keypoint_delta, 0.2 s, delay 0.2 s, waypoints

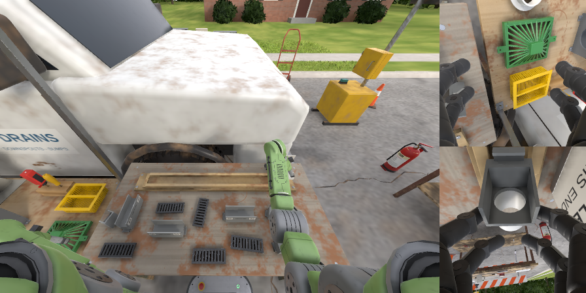R 381 680 479, 54 83 11, -1 -12 99, 51, tips 19 -36 147, 18 31 147, -18 18 145, -18 -18 145. L -637 625 123, -42 89 15, -90 -43 5, 95, tips 18 56 146, 18 -56 147, -18 -56 147, -18 56 147. Base. Head 0 45. Camera 1657, 0 71 71, 100 0 0

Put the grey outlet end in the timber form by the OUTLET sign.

R501501500499498517498502486t500519496i500474492m500487495r500513495 L500500500t500500500i500500500m500500500r500500500 B500500500 E505499
